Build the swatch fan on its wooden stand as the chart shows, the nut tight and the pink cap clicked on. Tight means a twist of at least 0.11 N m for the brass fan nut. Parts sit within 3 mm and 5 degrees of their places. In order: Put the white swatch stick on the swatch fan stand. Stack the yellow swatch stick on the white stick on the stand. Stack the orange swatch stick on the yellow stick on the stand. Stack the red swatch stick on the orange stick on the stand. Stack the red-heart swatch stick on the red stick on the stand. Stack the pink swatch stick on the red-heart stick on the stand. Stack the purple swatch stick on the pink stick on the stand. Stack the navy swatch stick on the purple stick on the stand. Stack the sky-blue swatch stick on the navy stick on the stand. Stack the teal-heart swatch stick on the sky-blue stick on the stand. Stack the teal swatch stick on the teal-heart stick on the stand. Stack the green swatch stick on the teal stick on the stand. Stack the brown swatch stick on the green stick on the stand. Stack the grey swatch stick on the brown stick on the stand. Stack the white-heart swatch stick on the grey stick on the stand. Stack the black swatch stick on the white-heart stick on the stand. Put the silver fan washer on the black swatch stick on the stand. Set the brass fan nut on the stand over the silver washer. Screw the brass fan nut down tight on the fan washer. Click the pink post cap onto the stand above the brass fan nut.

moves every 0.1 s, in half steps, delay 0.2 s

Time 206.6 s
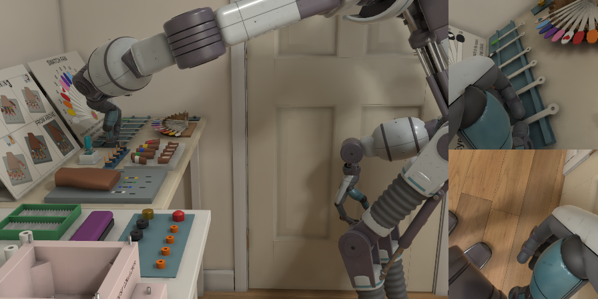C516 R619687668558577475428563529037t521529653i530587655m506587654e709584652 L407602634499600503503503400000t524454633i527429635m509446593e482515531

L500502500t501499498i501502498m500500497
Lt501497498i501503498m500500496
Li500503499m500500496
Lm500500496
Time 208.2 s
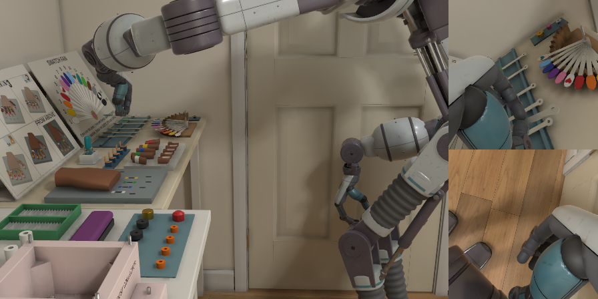C516 R619687667558577475428563529037t521529653i530587655m506587654e709584652 L416581644498600503494502400000t524454633i527430636m509446586e480507529

L569492574501524503500e487502539
L569496574501524503500e487506542
L567498573502524501500e487510546
L563500565502522501500
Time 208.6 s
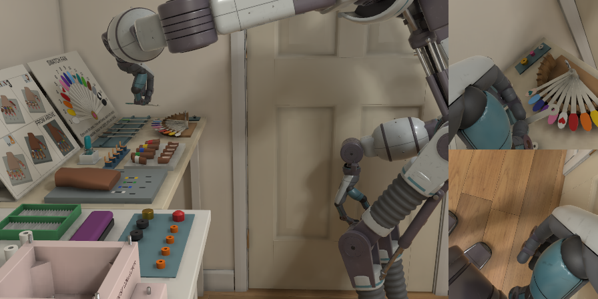C516 R619687668558577475428563529037t521529653i530587655m506587654e709584652 L431577659496600502477501403000t524454633i527430636m509446586e478507536

L556500558501518503500
L545504548500512500500
L536506540500508500500
L526508529
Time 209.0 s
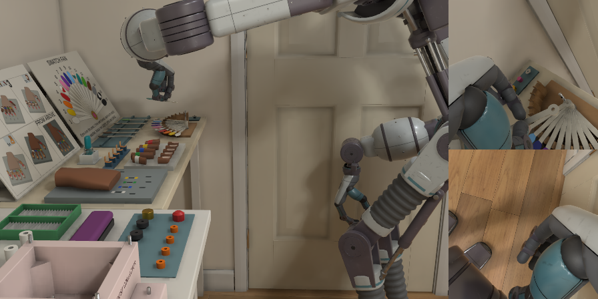C516 R619687668558577475428563529037t521529653i530587655m506587654e709584652 L444577674495600503462501408000t524454633i527430636m509446586e475510545

L517508518
L509506508e498498506
hold
hold
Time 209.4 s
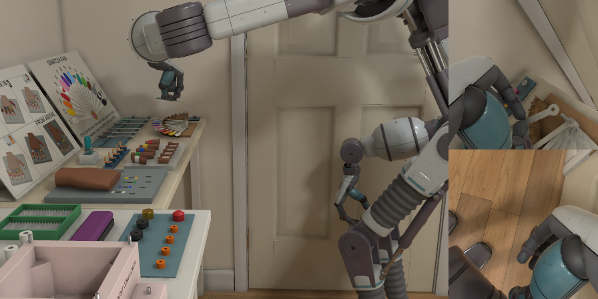C516 R619687668558577475428563529037t521529653i530587655m506587654e709584652 L450578681495600503459501409000t524454633i527430636m509446586e474512550

hold
L501510498501500498500
L502520497
L501524498
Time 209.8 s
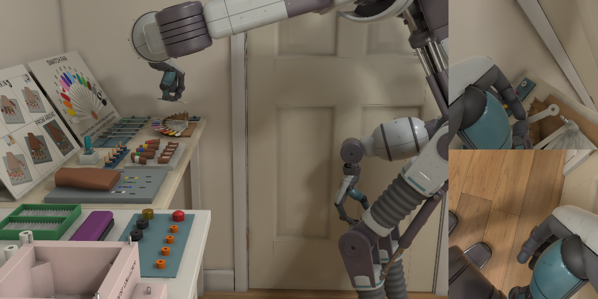C516 R619687668558577475428563529037t521529653i530587655m506587654e709584652 L451579681495600504459501409000t524454633i527430636m509446586e474511551

L500520500
L500518500
L500514500
L500510500
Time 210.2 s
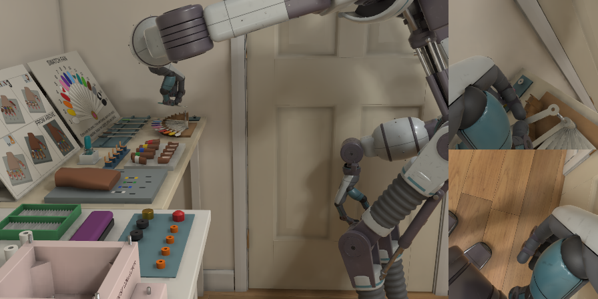C516 R619687667558577475428563529037t521529653i530587655m506587654e709584652 L451583681496600504459502409000t524454633i527430636m509446586e475513551

L500506500
L500504500
L501502503
L499502502
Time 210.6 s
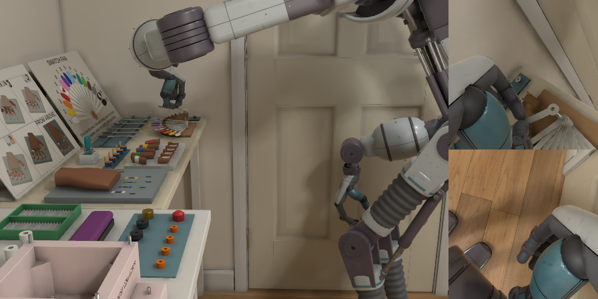C516 R619687668558577475428563529037t521529653i530587655m506587654e709584652 L451585681496600504458502409000t524454633i527430636m509446586e475515551

L498502499
L498502496
L499502497
L501502498
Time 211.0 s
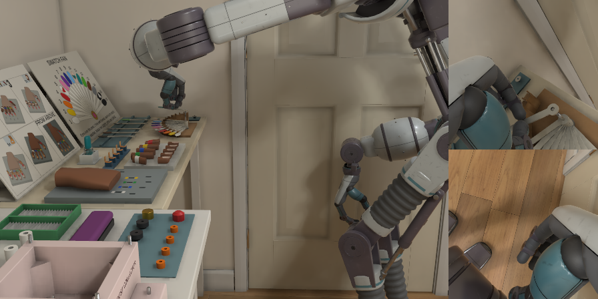C516 R619687668558577475428563529037t521529653i530587655m506587654e709584652 L451586681495600504458502409000t524454633i527430636m509446586e475515551

L503502499
L502502501
L501502503
L499504502
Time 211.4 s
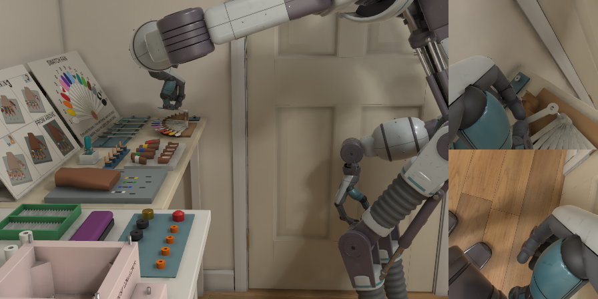C516 R619687668558577475428563529037t521529653i530587655m506587654e709584652 L451586681495600504459502409000t524454633i527430636m509446586e475515551

L500504500
hold
hold
L498498499503500507500
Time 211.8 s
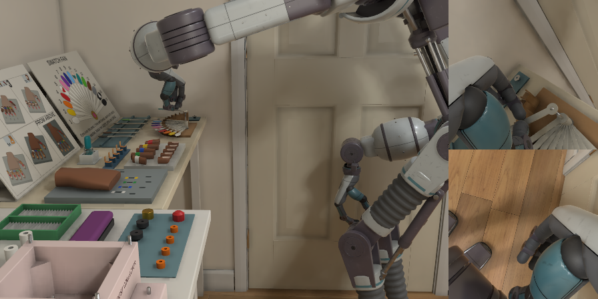C516 R619687668558577475428563529037t521529653i530587655m506587654e709584652 L451587681496600504459502409000t524454633i527430636m509446586e475515551

L499496497507498512500
L502494497507496514500e502486475
L501492498506494513500
L502494501505496508500
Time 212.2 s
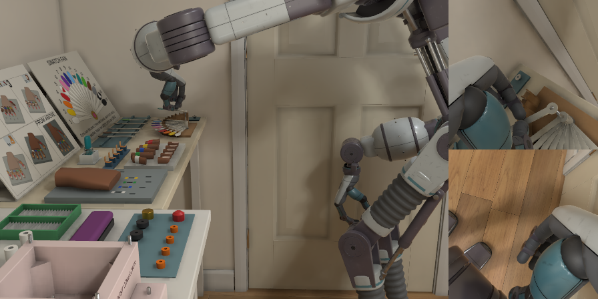C516 R619687668558577475428563529037t521529653i530587655m506587654e709584652 L451587681491599506459502409000t524454633i527430636m509446586e476515549

L500500500
L499504502
L499504502
L500504500
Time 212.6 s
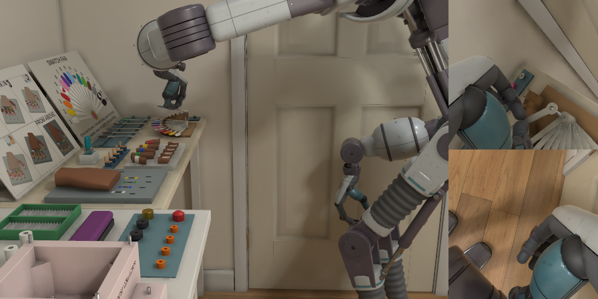C516 R619687668558577475428563529037t521529653i530587655m506587654e709584652 L451586681485598509461502408000t524454633i527430636m509446586e476513546

hold
L500504500
L500504500
L500506500
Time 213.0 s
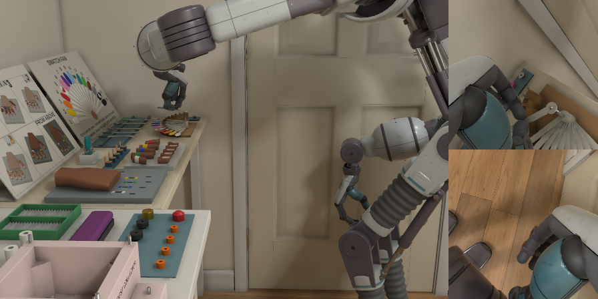C516 R619687668558577475428563529037t521529653i530587655m506587654e709584652 L451586681485598509461502408000t524454633i527430636m509446586e476514546

L500504500
hold
hold
L501504498504502505500
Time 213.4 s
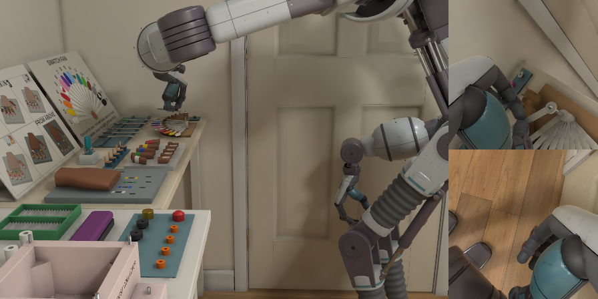C516 R619687668558577475428563529037t521529653i530587655m506587654e709584652 L451587681485598509461502408000t524454633i527430636m509446586e476514546

L501510498511502509500
L502528497511502505500
L501540498507500500500
L500534500
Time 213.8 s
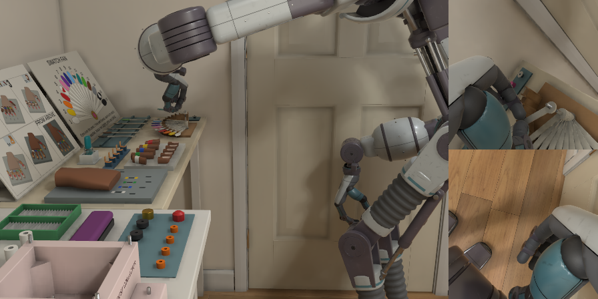C516 R619687668558577475428563529037t521529653i530587655m506587654e709584652 L451588681482598512460504408000t524454633i527430636m509446586e477515544

L499514502
hold
hold
L500502500t501498500m500500499
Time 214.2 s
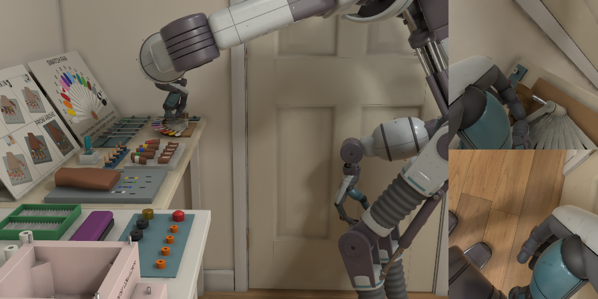C516 R619687668558577475428563529037t521529653i530587655m506587654e709584652 L451594681482597515460507408000t524454633i527430636m509446586e478519544

L500502500t500499500i500501500m500500499
Lt500501500i500499500m500500501
Lm500500501
Lt500502500i500498500
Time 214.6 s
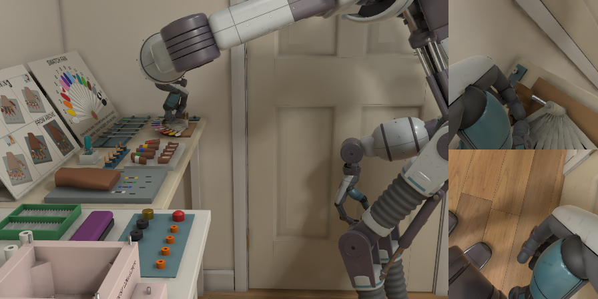C516 R619687668558577475428563529037t521529653i530587655m506587654e709584652 L451595681482597515460507408000t524454634i527430636m509446586e478519544

Lt500502500i499497500m500500503
Lm500500504
Lm500500503
L500498500m500500503
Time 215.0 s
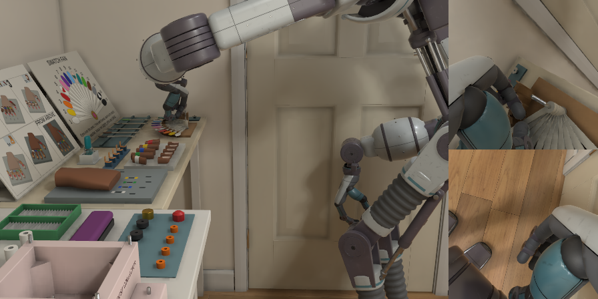C516 R619687668558577475428563529037t521529653i530587655m506587654e709584652 L451595681482597515460507408000t524456634i527428636m509446588e478519544

L500484500i500500499m500500503
L500468500
L496450502e492474497
L489442510499496497500
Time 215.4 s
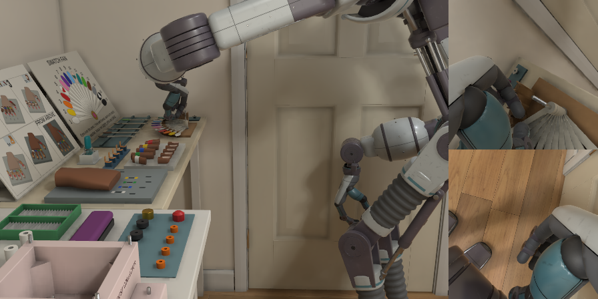C516 R619687668558577475428563529037t521529653i530587655m506587654e709584652 L451593681482597515460507408000t524457634i527427636m509446592e478518544

L464444529495488492500
L439460549493480488500
L422478564493474486500e478492588
L416494570491470485500e482492598
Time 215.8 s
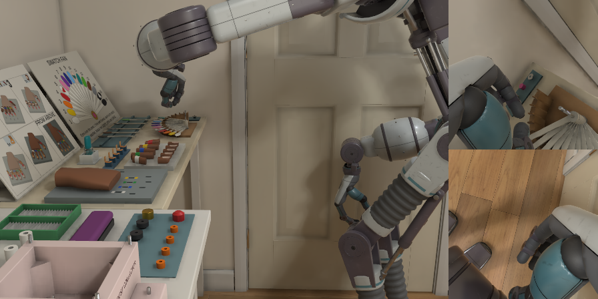C516 R619687667558577475428563529037t521529653i530587655m506587654e709584652 L447582683483598514464507407000t524457634i527427635m509446593e476514546

L415504571494470484500e486498606
L416514570495472485500e492506607
L425532561495476490500
L439550549497482493500
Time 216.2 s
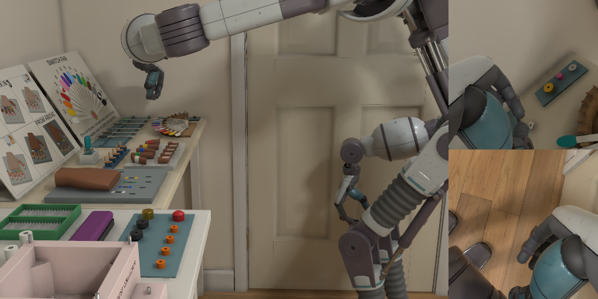C516 R619687668558577475428563529037t521529653i530587655m506587654e709584652 L430579697494600506485505401000t524457634i527427635m509446593e472513566

L459560533499490497500
L476562518
L486550510501498503500
L492536505
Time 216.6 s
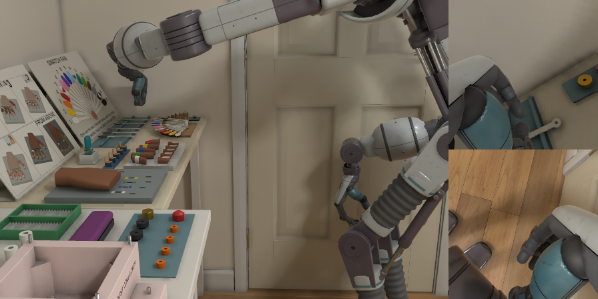C516 R619687668558577475428563529037t521529653i530587655m506587654e709584652 L417590708501600503498503400000t524457634i527427635m509446593e474519589

L496518502
hold
L500502500
hold
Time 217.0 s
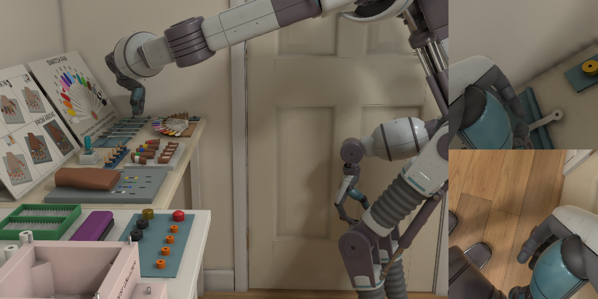C516 R619687668558577475428563529037t521529653i530587655m506587654e709584652 L415596709501600503499503400000t524457634i527427635m509446593e475521591

L500504500
L500510500
L500516500500498500500e501500503
L500518500
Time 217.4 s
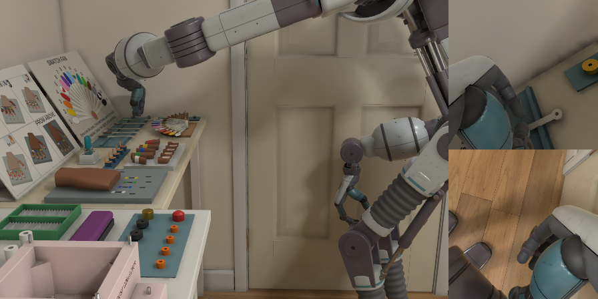C516 R619687668558577475428563529037t521529653i530587655m506587654e709584652 L415597709500600503499503400000t524457634i527427635m509446593e475522591

L498516499
L500514500
L500510500
hold
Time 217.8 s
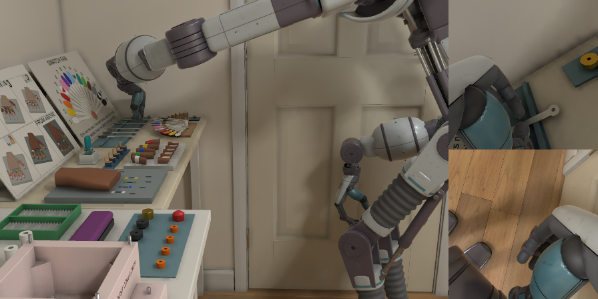C516 R619687668558577475428563529037t521529653i530587655m506587654e709584652 L415601709500600503500503400000t524457634i527427635m509446593e475522592

L500504500
hold
hold
hold
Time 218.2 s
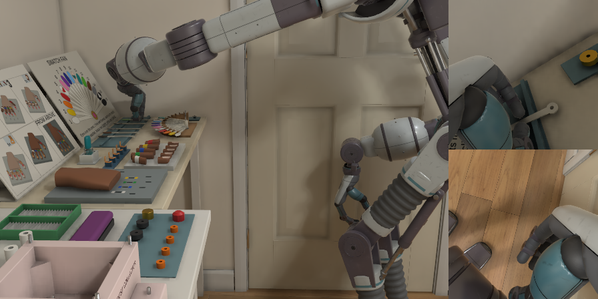C516 R619687668558577475428563529037t521529653i530587655m506587654e709584652 L415602709500600503500503400000t524457634i527427635m509446593e476523592

Lt500498499i500501500
L500498500t500495499i500505500
Lt500495500
Lt500496500i500505500
Lt500501499i500501499
Lt500499498i500502498m500500497
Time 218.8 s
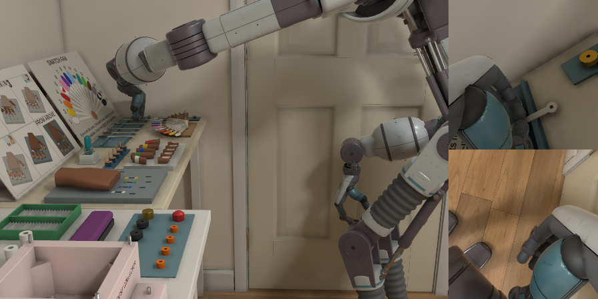C516 R619687668558577475428563529037t521529653i530587655m506587654e709584652 L415602709500600503500503400000t524453633i527430636m509446593e476523592

Lm500500496
Li500502499m500500496
Lm500500497
Lm500500497
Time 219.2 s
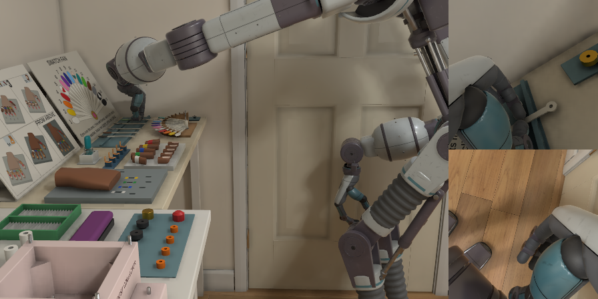C516 R619687668558577475428563529037t521529653i530587655m506587654e709584652 L415602709500600503500503400000t524454633i527430635m509446590e476523592

hold
L500498500
L500486500
L500472500
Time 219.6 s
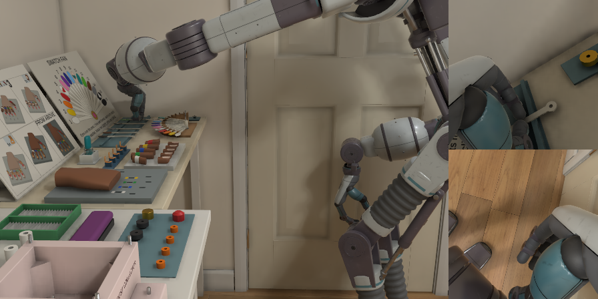C516 R619687668558577475428563529037t521529653i530587655m506587654e709584652 L415602709500600503500503400000t524454633i527430635m509446586e476523592

L505456496499502502500
L512446489499506502500
L525432480500512500500e484466459
L536424474500516500500
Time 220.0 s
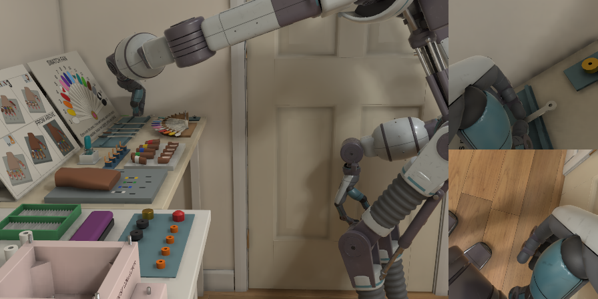C516 R619687668558577475428563529037t521529653i530587655m506587654e709584652 L416596709499600503499503400000t524454633i527431635m509446586e475521590

L550434463500526500500
L559454457499534502500
L562476457499538502500e498492456
L559488457500540500500e500496464
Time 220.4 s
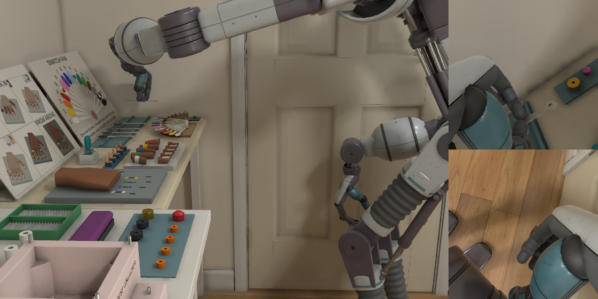C516 R619687668558577475428563529037t521529653i530587655m506587654e709584652 L423581703498600503486503401000t524454632i527431635m509446586e472514579

L556494458500540500500e502502468
L557498461500538500500e502504471
L554498461498536499500
L553500463498532499500
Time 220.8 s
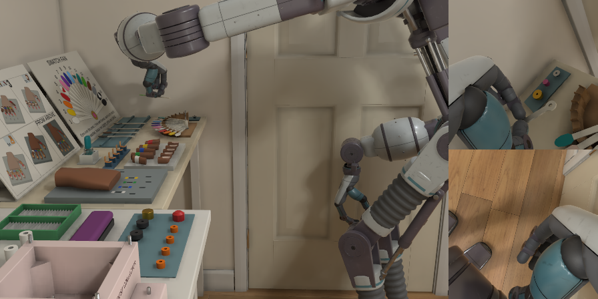C516 R619687668558577475428563529037t521529653i530587655m506587654e709584652 L436578694497600504459502409000t524454632i527431635m509446586e472513569

L548504467500528500500
L544508469500522500500
L532510476498512499500
L523510484
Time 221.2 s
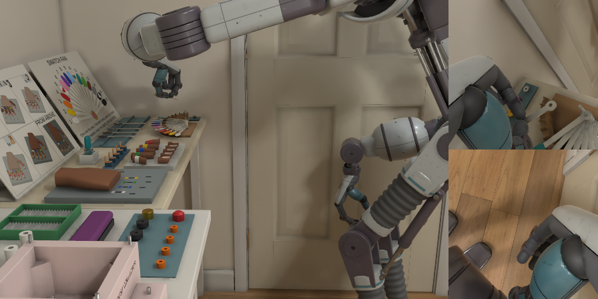C516 R619687668558577475428563529037t521529653i530587655m506587654e709584652 L447577687496600505439502421000t524454632i527431635m509446586e473514563

L513508492
L504504498e499494497
hold
hold
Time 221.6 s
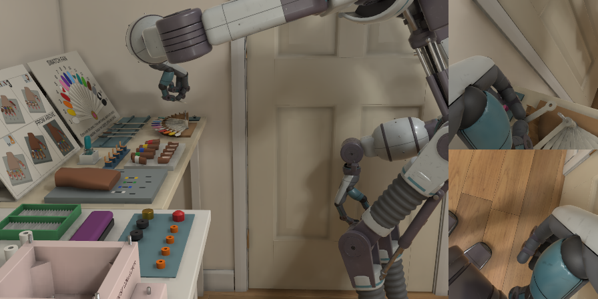C516 R619687667558577475428563529037t521529653i530587655m506587654e709584652 L453579683496600505435501424000t524454632i527431635m509446586e474515559

hold
hold
L501510498501506498500
L499520497501510498500
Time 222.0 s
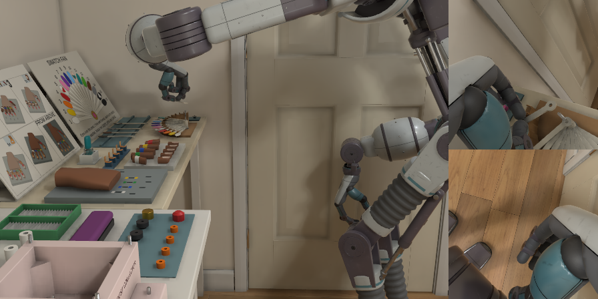C516 R619687668558577475428563529037t521529653i530587655m506587654e709584652 L453579683497600505435501424000t524454632i527431635m509446586e473514559

L499524497
L500520500
L502516501
L502512501
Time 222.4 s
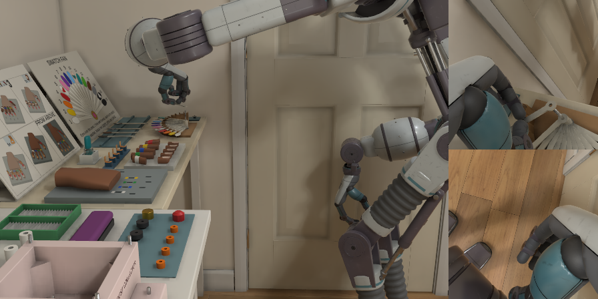C516 R619687668558577475428563529037t521529653i530587655m506587654e709584652 L453583682498600505431502427000t524454632i527431635m509446586e474516560

L500510500
L500508500
hold
L502502501
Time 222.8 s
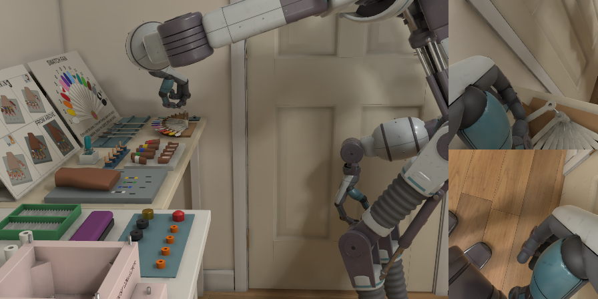C516 R619687668558577475428563529037t521529653i530587655m506587654e709584652 L453586682498600505431502427000t524454632i527431635m509446586e474518561

L499502502
L497504501
hold
L499502497
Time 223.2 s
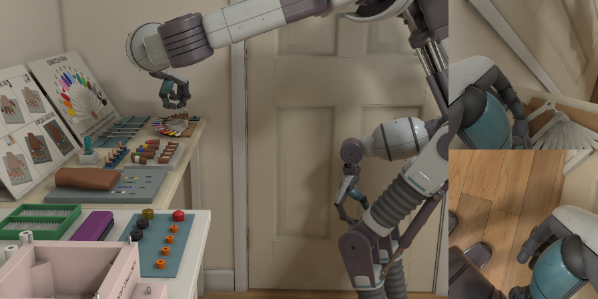C516 R619687667558577475428563529037t521529653i530587655m506587654e709584652 L453586683498600505431502427000t524454632i527431635m509446586e474518561

hold
L503502499
hold
L502502501
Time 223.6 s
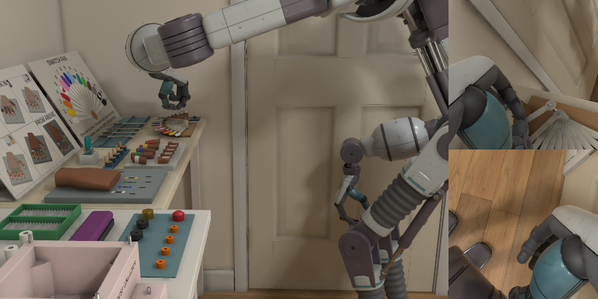C516 R619687668558577475428563529037t521529653i530587655m506587654e709584652 L453587682498600505431502427000t524454632i527431635m509446586e474518561

L500502500
L498504499
hold
hold
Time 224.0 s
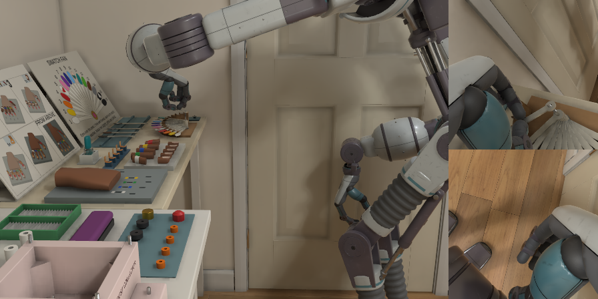C516 R619687668558577475428563529037t521529653i530587655m506587654e709584652 L453587682498600505431502427000t524454632i527431635m509446586e474519561

Lt501498500i500503499
hold
L500502500
L500506500501502496500
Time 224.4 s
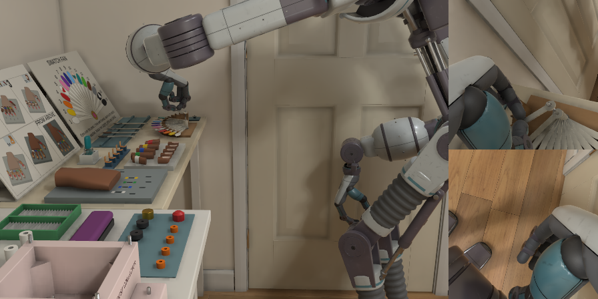C516 R619687668558577475428563529037t521529653i530587655m506587654e709584652 L453588682498600505431502427000t524454633i527431635m509446586e475519561

L499512502501504491500
L500528500501504491500
L500538500502502494500e503516509
L500532500
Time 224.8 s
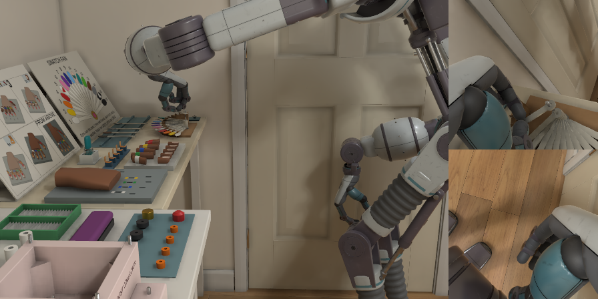C516 R619687667558577475428563529037t521529653i530587655m506587654e709584652 L453589682501600506431505428000t524454633i527431636m509446586e475520562

L500512500
hold
L500502500
L500502500
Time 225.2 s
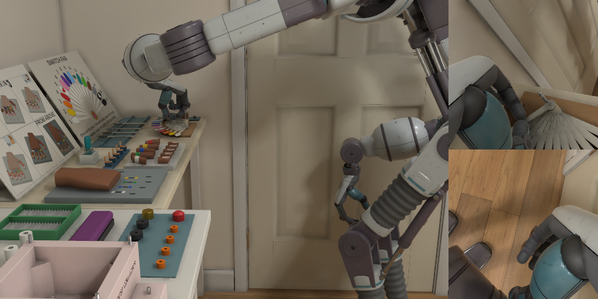C516 R619687668558577475428563529037t521529653i530587655m506587654e709584652 L453595682504600506430507429000t524454633i527431636m509446586e475523564

hold
Li500502499
Lt500499500i500501500
Lt500501500i500499500
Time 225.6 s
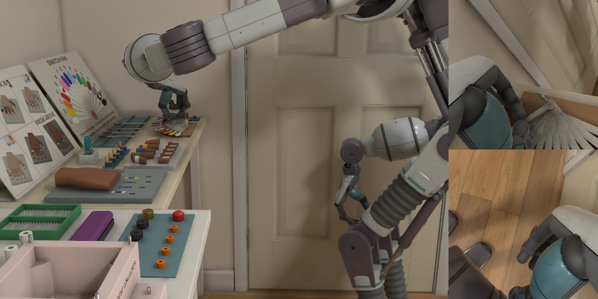C516 R619687668558577475428563529037t521529653i530587655m506587654e709584652 L453595682504600506430507429000t524454633i527431636m509446586e475523564

hold
Lt500502500i500498500
Lt500502500
Lt500503500i500498500
hold
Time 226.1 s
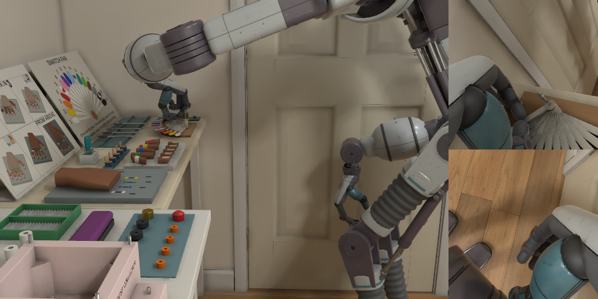C516 R619687668558577475428563529037t521529653i530587655m506587654e709584652 L453595682504600506430507429000t524454633i527430636m509446586e475523564

L500498500t500503501
L500484500
L500468500t500501500
L497450498500498500500t500499500i499499500m500500503
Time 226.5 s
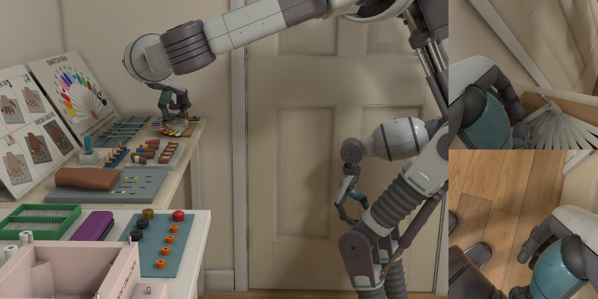C516 R619687668558577475428563529037t521529653i530587655m506587654e709584652 L453594682504600506430507429000t524458633i527428636m509446586e475522563

L492442495500494500500m500500505
L471444486500484500500i500499500m500500505e494468477
L452458478498474499500t500499500
L439476472498466499500m500499502
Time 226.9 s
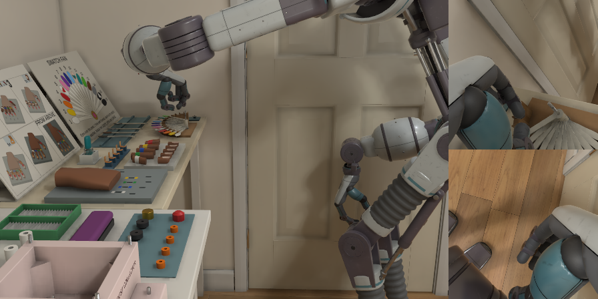C516 R619687668558577475428563529037t521529653i530587655m506587654e709584652 L452585682503600507432507427000t524457633i527427636m509446589e474519561

L437496468497464501500
L434500469497464501500
L436500470499464502500e501484469
L436500470499462502500
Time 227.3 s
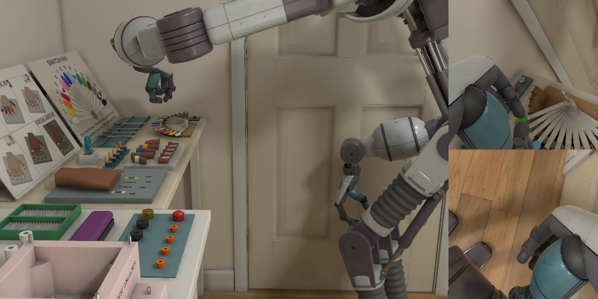C516 R619687667558577475428563529037t521529653i530587655m506587654e709584652 L440579676502600505450506414000t524457633i527427636m509445592e474515554

L436502470497462501500
L434506469498464499500
L436512470500466500500
L438532471499468502500
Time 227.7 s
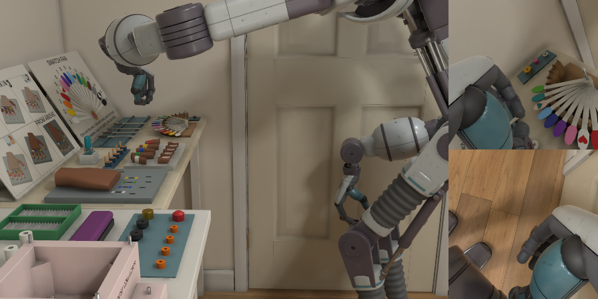C516 R619687668558577475428563529037t521529653i530587655m506587654e709584652 L426579669501600504476504403000t524457633i527427636m509445593e475512549

L444552476499474502500
L462562482499486502500e502514508
L476560489
L486548493
